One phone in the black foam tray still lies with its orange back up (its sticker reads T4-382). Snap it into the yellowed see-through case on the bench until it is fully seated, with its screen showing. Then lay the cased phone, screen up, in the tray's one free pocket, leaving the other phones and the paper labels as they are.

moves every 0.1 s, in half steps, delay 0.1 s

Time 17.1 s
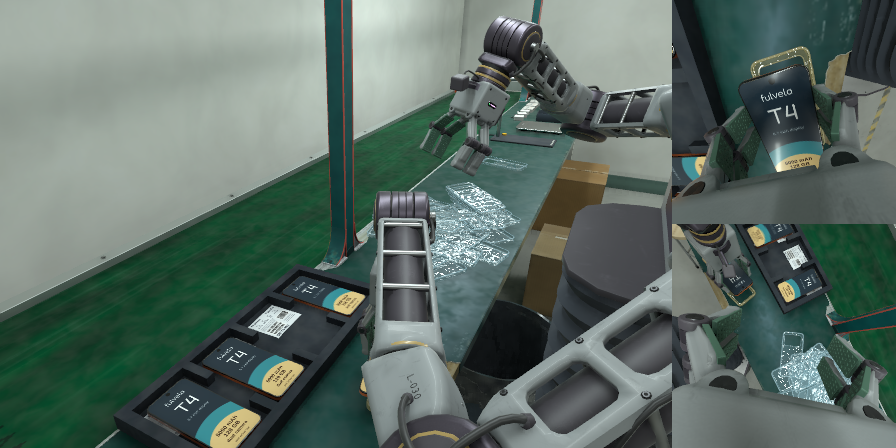C525 R548567457452587484470501595104e645563521 L520628401500600501597500475078e518582300

hold
R502498499 L499496498
hold
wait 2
L516512508
L527528518502500499500
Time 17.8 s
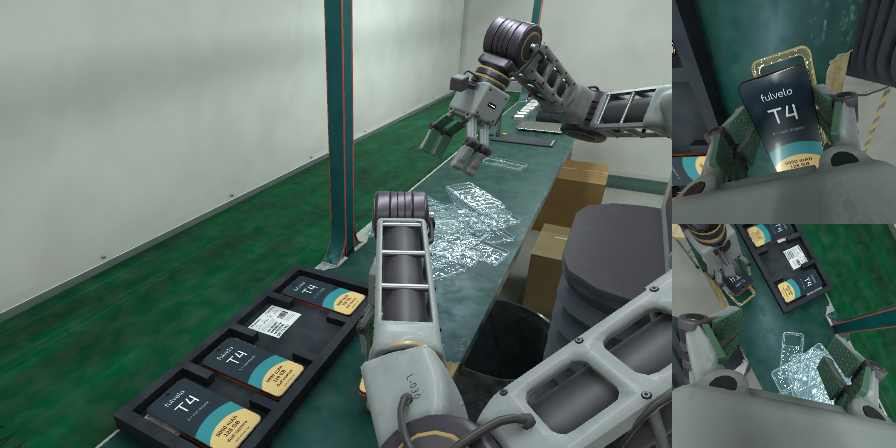C525 R548567457452587484470501595104e645563521 L520628401500600501597500475078e518582300

L526532516
L512524506
L504514499501500502500
L502502499
hold
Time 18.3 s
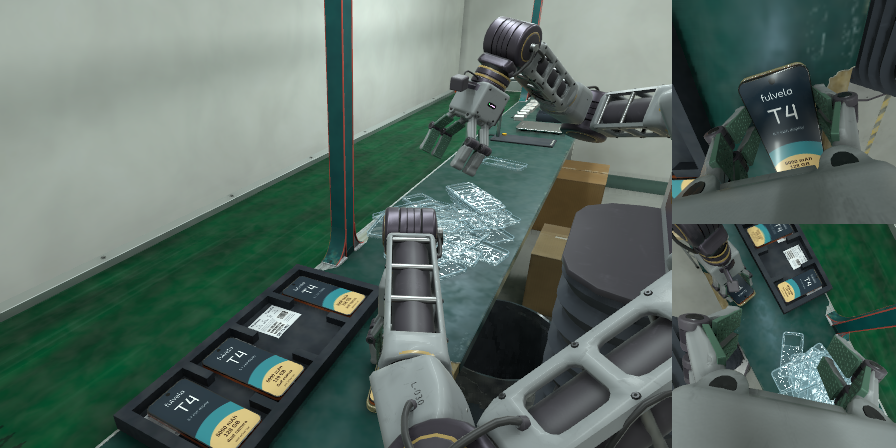C525 R548567457452587484470501595104e645563521 L524635404500600502597500475078e520585302

hold
L500496500500502500500
L499498498
L500500497
L500500497
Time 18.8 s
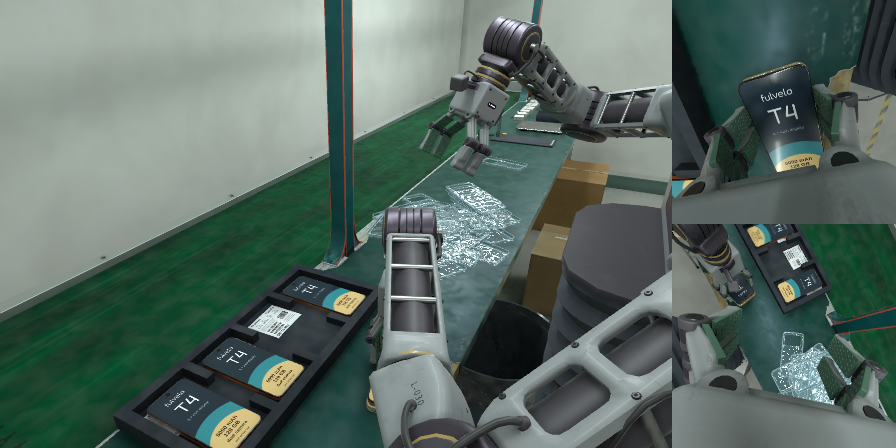C525 R548567457452587484470501595104e645563521 L524635404501600502597500474078e520585302

L502500499
L502498499500500500510
hold
hold
hold
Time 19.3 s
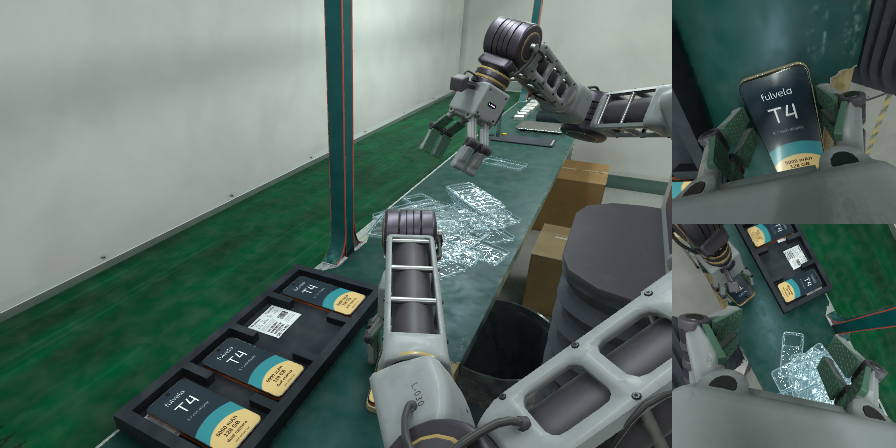C525 R548567457452587484470501595104e645563521 L524636404501600502597500474088e520585302

L502494499
L502482499
L500472497
L499474488
L497484478500500500460
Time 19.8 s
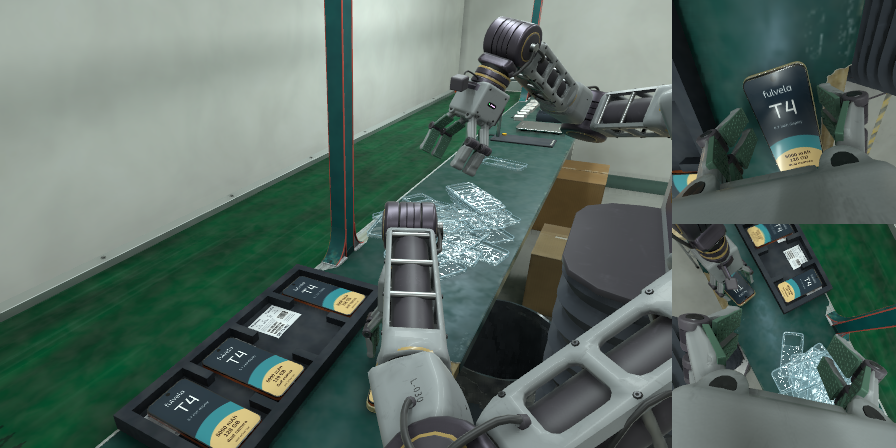C525 R548567457452587484470501595104e645563521 L523631403500600502597500474088e519584301

L493492473500500500460
R500498497 L493496473500500500460
L495500476500500500468
L498502484
L499506491
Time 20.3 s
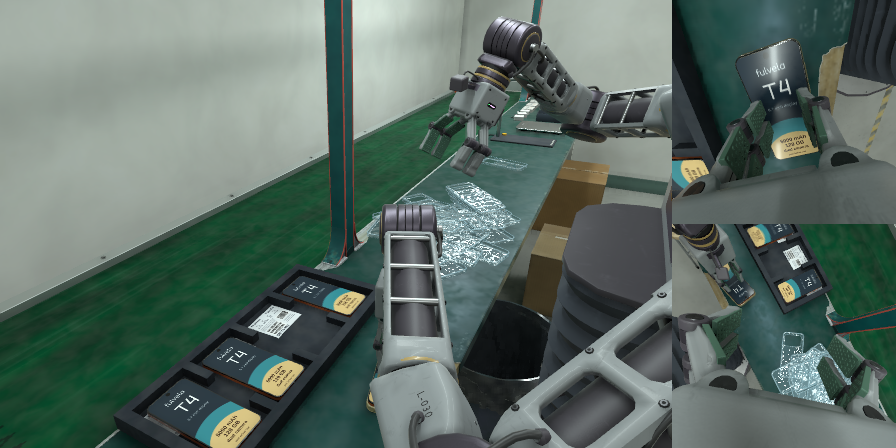C525 R547567457452587484470501595104e644563521 L522631397500600502597500474043e520581295

L500510497
L502514499
L502514499
L502518499
L502520499
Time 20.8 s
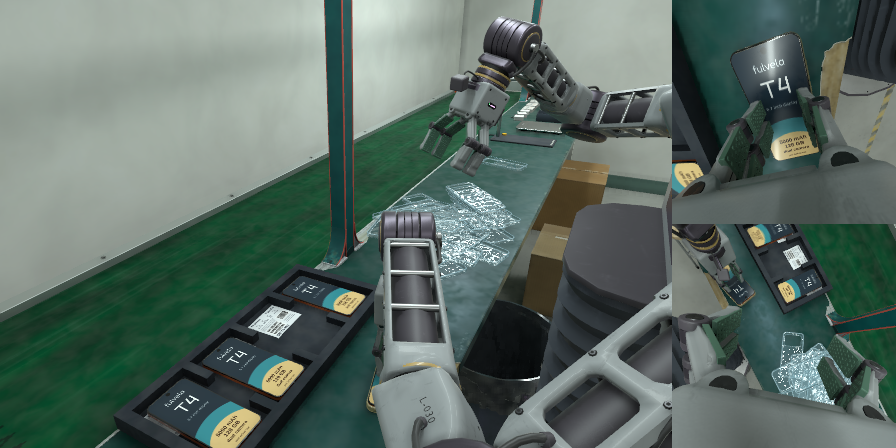C525 R548567457452587484470501595104e644563521 L521634397500600502597500474044e521582295

L502522499
L502522499
hold
hold
hold
